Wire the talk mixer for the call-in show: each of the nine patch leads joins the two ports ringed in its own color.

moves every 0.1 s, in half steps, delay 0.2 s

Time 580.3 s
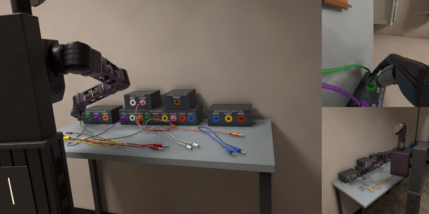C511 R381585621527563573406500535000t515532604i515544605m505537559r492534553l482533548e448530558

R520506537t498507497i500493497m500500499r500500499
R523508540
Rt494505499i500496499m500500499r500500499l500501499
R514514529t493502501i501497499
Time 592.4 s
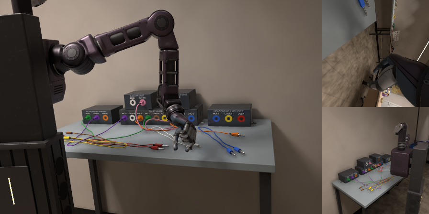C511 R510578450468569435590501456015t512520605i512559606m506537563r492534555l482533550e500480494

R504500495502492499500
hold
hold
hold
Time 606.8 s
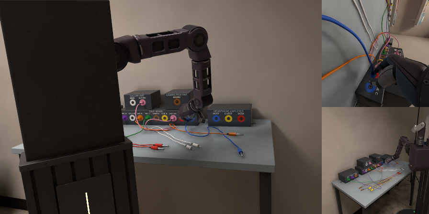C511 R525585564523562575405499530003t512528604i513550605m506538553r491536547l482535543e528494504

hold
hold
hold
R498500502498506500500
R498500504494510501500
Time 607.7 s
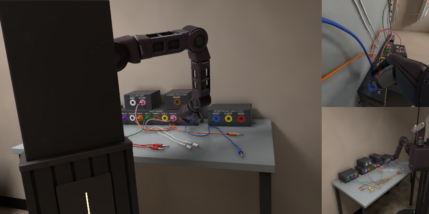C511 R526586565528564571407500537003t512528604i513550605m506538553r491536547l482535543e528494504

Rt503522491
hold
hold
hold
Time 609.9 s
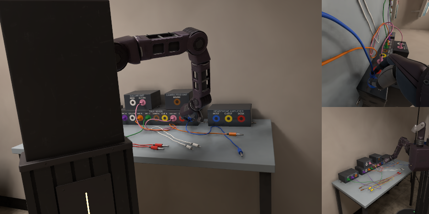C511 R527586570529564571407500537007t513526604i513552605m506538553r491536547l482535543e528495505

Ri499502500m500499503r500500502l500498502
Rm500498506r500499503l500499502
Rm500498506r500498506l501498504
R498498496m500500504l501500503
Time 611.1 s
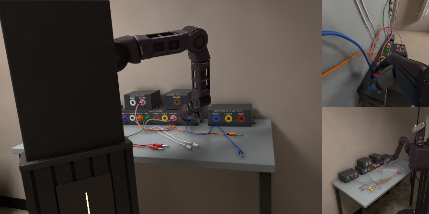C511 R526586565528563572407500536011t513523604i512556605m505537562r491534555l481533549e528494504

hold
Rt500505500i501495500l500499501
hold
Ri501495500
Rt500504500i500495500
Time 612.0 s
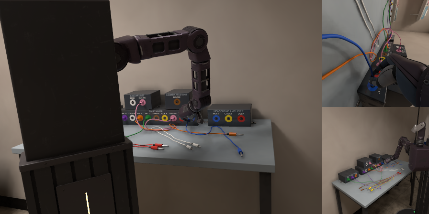C511 R525586565527563573406500535000t513529604i513548605m505537562r491534556l482532550e528494504

R498500502t500508498i501492498m500500497
R501500506t501508497r500500498l501500498
R506500513i502491497m500500497r500500498l500500498
R508500521t501510496i502490496r500500498
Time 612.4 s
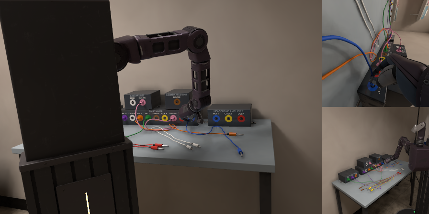C511 R526586565527563573406500535000t513531604i514546605m505537559r491534553l483533548e528494504

R511500525t501512496i502488495m500500497r500500498l500500498
R514500531t501513495i502487494r500500498
R516502532t501514495i502486494m500500497r500500498l500501498
R516504530t501515494i502484493r500500498
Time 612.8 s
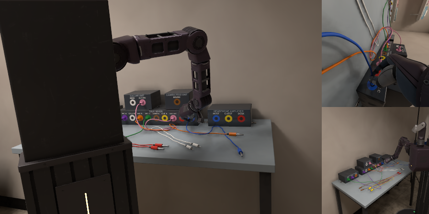C511 R527585568527563573406499535000t514532604i515546605m505537556r492534551l482533546e528495505

R513504529t500515494r500501498
R513502529502502498500t501516494i501482492m500501499l500501499
R513500527t502514495i503484493
R511500523t501504498i501495497m500500502r500500502l500500501
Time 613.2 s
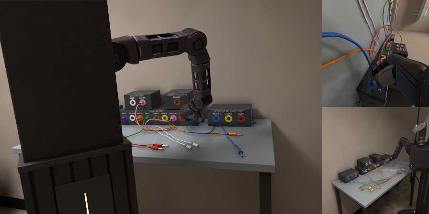C511 R527586568526564572406500534000t512533603i514547605m505537554r492535549l482534544e528497505

R506502515t500492501i499507500m500498507r500499503l501498505
R503502508t498488501i497511500m500500506l500499503
R498500502t499486502i497512501m500500505
R494498499i497512502r500500502l500500501
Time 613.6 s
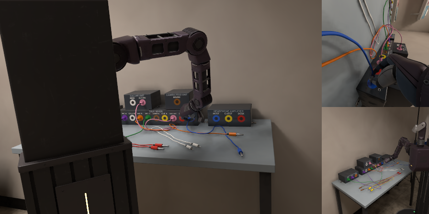C511 R527586569527564572406500535002t514528604i515549604m505536559r492534551l482533547e528496505

R491498491t500497501i499504501
Rt500501500i500499500m500500501
Rr500500502l500500501
Rl500500501
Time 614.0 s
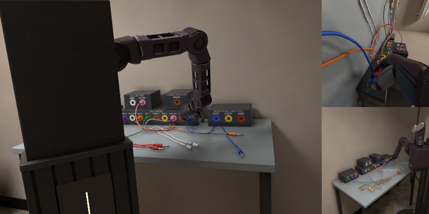C511 R527586568528563573407500536016t513520605i512560606m505537562r492534553l482533548e528495505

Rr500500502
Ri500499500l501500501
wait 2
R495490493i500499500
R492480483
R484470464
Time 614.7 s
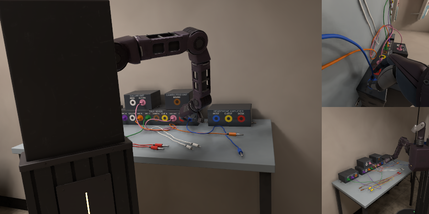C511 R527586568528563573407500536014t513521605i513558605m505537562r492534556l482533550e528494505

R475464442
R469466425
R469472419
R472482433
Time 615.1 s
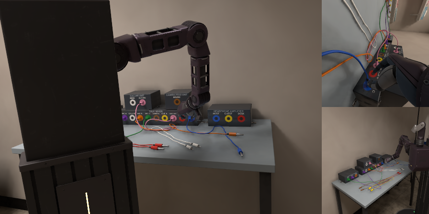C511 R523580559528563573407500536013t513521605i513557605m505537562r492534556l482533550e528485501

R481490456
R489496477
hold
hold
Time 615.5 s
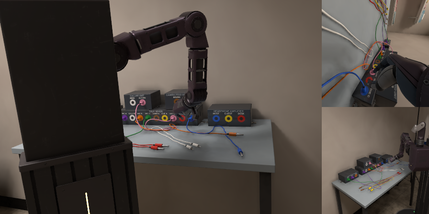C511 R519576547528563573407500536013t513521605i513557605m505537562r492534556l482533550e527481500

hold
hold
hold
R496500500
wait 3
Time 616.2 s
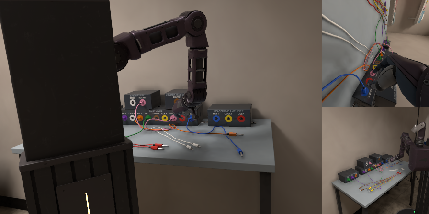C511 R518576547528563573407500536013t513521605i513557605m505537562r492534556l482533550e527481500

B500503504
B501512518
R496498500 B502524536
B502534551
R490496501 B501539559
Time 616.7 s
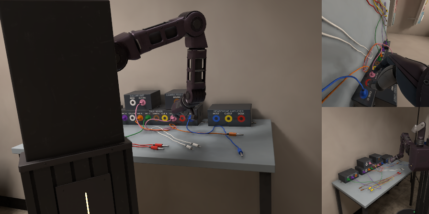C511 R513577549525563573405500532013t513521605i513557605m505537562r492534556l482533550e519481503

B501540561
B501535554
B501526540
B501514523
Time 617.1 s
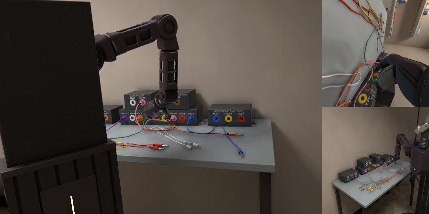C511 R476576555512563577401500516013t513521605i513557605m505537562r492534556l482533550e492481511

hold
hold
hold
hold
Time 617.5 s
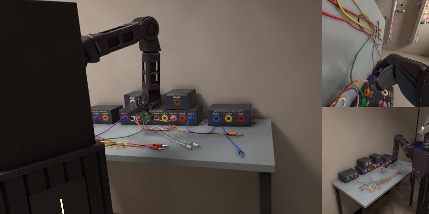C511 R465576556508563577400500510013t513521605i513557605m505537562r492534556l482533550e486481513

hold
hold
hold
hold
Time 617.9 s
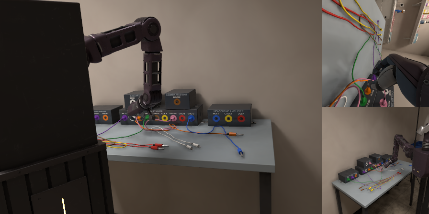C511 R465576556508563577400500510013t513521605i513557605m505537562r492534556l482533550e486481513

E492498
E468491
E436481
E407473
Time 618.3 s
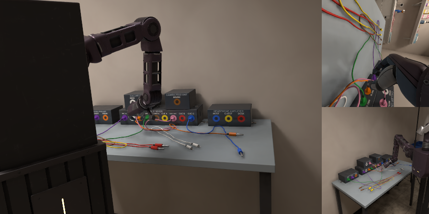C511 R465576556508563577400500510013t513521605i513557605m505537562r492534556l482533550e486481513

E394469
E400471
E426478
hold
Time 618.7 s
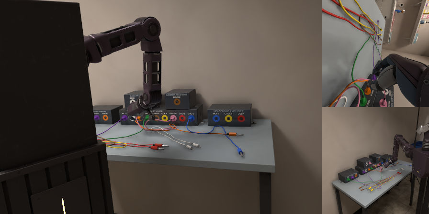C511 R465576556508563577400500510013t513521605i513557605m505537562r492534556l482533550e486481513

hold
hold
hold
hold
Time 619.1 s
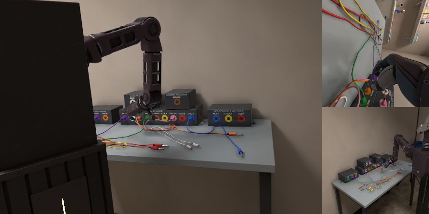C511 R465576556508563577400500510013t513521605i513557605m505537562r492534556l482533550e486481513

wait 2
R497500493500494500500
R496500482500488500500
R496500469500478500500
R496500458500468500500
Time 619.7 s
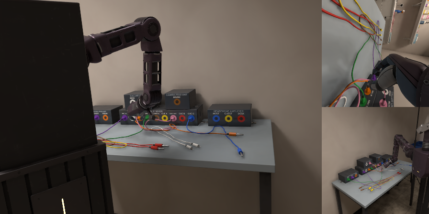C511 R465576555505563577400500507013t513521605i513557605m505537562r492534556l482533550e486481513

R495500452500462500500
R496500449500460500500
R496500449500460500500
R495502447500460500500
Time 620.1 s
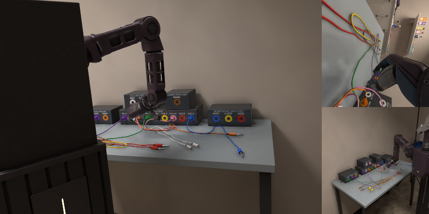C511 R464576546488563577401500485013t513521605i513557605m505537562r492534556l482533550e485481513

R494502450500460500500
R494500450500460500500
R494500450499460498500
R495500452499462498500
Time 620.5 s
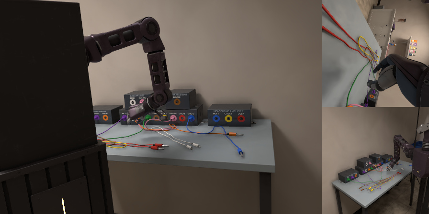C511 R463577535467563570410500457013t513521605i513557605m505537562r492534556l482533550e485482515

R492502451500460500500
R492502451500460500500
R495500452500460500500
R495500452500460500500
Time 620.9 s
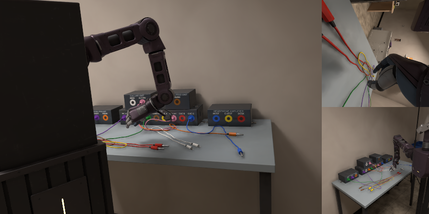C511 R461577523447563557427500431013t513521605i513557605m505537562r492534556l482533550e484483516

R493500452500460500500
R493502452499460498500
R501500455499460498500
R512500459500460500500
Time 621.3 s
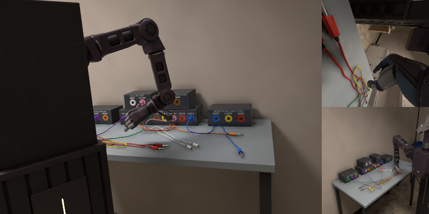C511 R460577514434563542447500416013t513521605i513557605m505537562r492534556l482533550e484483517

R525502464500460500500
R533502467500462500500
R537502470499462498500
R537502470497460499500
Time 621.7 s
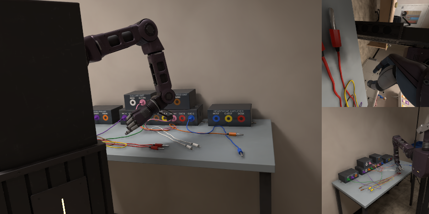C511 R463577505425563522473501404013t513521605i513557605m505537562r492534556l482533550e483484518

R538502469500460500500
R537502470500460500500
R537500470500460500500
R537500470499460498500
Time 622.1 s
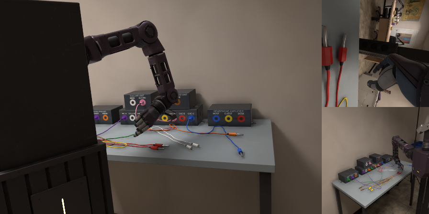C511 R472578498422563500500500400013t513521605i513557605m505537562r492534556l482533550e483485519

R537502470499460498500
R534502469500460500500
R536502468500460500500
R536500468500460500500
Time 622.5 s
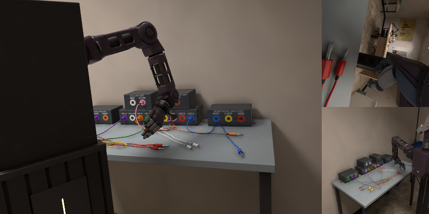C511 R480578491425563478528500404013t513521605i513557605m505537562r492534556l482533550e482486520

R537500470501460497500
R534502469501460497500
R534502469499460498500
R534502469500460500500
